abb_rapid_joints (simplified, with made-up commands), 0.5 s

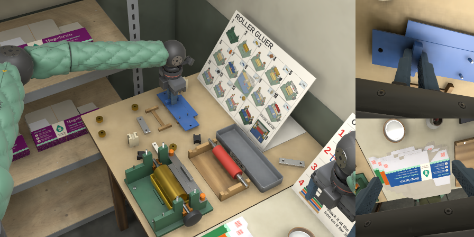R joints 98 28 -85 100 -82 97 -107, 751 2 303, 0 0 -100, 0 -100 0, 110. L joints 87 72 -100 79 91 -76 8, 768 723 28, 0 0 -100, 2 -100 0, 12. Torso joints 628. Base. Camera 226 -247 1103, 35 59 -73, 87 -49 1
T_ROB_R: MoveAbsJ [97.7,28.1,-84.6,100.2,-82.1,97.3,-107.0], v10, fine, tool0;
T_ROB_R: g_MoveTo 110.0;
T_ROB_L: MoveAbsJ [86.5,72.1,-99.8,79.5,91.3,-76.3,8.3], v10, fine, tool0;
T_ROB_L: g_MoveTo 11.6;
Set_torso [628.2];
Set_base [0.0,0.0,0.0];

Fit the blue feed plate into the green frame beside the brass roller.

T_ROB_L: MoveAbsJ [86.6,72.2,-99.7,79.7,91.3,-76.5,8.3], v10, fine, tool0;
T_ROB_L: g_MoveTo 0.0;
